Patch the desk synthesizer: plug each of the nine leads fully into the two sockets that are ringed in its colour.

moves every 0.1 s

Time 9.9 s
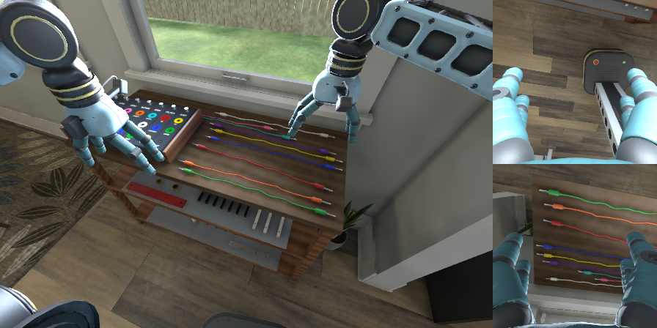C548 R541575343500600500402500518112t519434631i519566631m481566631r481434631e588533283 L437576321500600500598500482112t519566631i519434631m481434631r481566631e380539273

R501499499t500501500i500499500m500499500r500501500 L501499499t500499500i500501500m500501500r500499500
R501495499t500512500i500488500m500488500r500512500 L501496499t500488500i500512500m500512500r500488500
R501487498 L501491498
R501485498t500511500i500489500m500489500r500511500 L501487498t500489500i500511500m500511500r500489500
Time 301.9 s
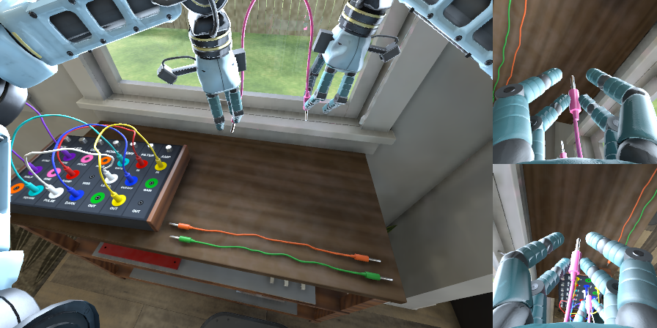C549 R534558348480598510498510400023t519481631i519520631m481513634r481488634e586533284 L489561338509598517466487593026t518520631i519478631m481488633r481512633e415528304

R468472494504494515500 L523462464506474479500
R476479496504496512500 L518472473504481484500
R485487497 L511483484502488490500
hold
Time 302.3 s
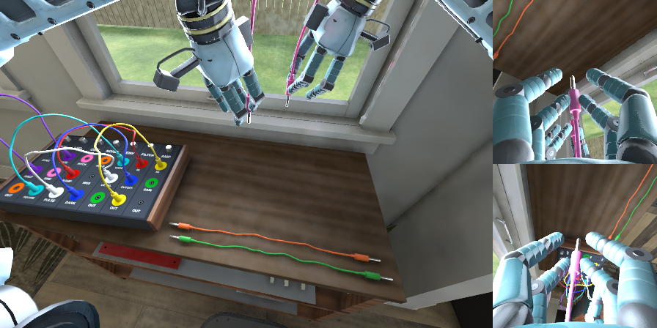C548 R525550347466593512502514401023t519481631i519520631m481513634r481488634e584533285 L496551329522594527442490581026t518520631i519478631m481488633r481512633e412523300

R497497499500499502500
L501499498500500499500
hold
hold
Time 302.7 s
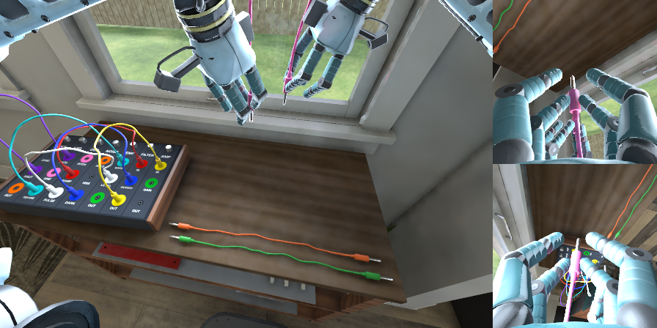C549 R524549347464593512503514401023t519481631i519520631m481513634r481488634e584533284 L497550328523593528441491580026t518520631i519478631m481488633r481512633e412523300

hold
hold
hold
B500501500
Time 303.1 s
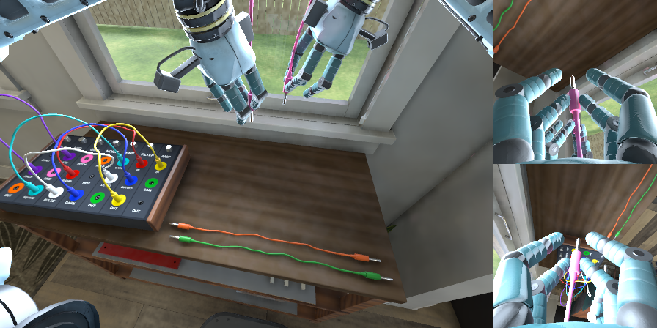C549 R524549347464593512503514401023t519481631i519520631m481513634r481488634e584533285 L497550328523593528441491580026t518520631i519478631m481488633r481512633e412523300

B500505500
B499511500
B499518500
B498525500
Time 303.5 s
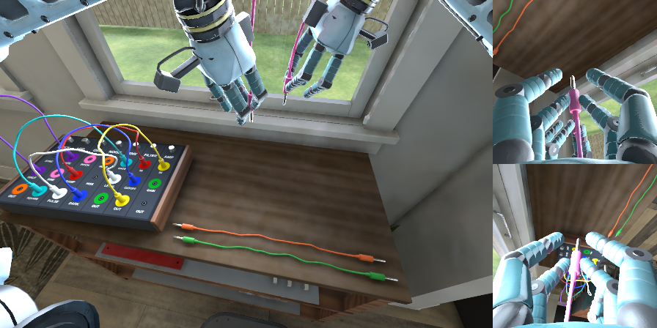C548 R524549347464592512503514401023t519481631i519520631m481513634r481488634e583533285 L496550328523593528441491580026t518520631i519478631m481488633r481512633e411523300

B498532500
B497538500
B497543500
B497548500
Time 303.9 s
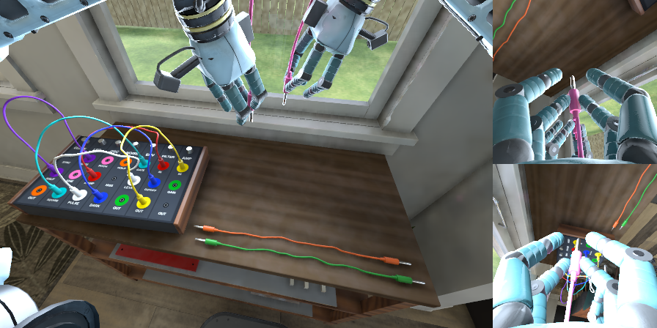C549 R524549347464592512503514401023t519481631i519520631m481513634r481488634e584533285 L496550328523593528441491580026t518520631i519478631m481488633r481512633e412523300

B496553500
R499500499 B496557500
B496560500
B496563500
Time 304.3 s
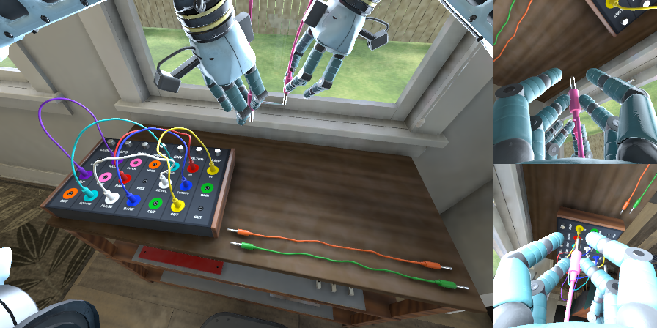C548 R524549347464593512503514401023t519481631i519520631m481513634r481488634e584533285 L496550328523593528441491580026t518520631i519478631m481488633r481512633e412523300

B495566500
B495568500
B495569500
B495569500
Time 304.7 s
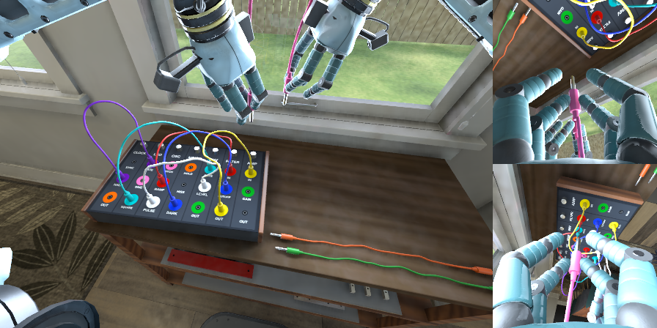C549 R524549347464593512503514401023t519481631i519520631m481513634r481488634e584533285 L497550328523593528441491580026t518520631i519478631m481488633r481512633e412523300

B495568499
B495567499
B496566500
B496563500
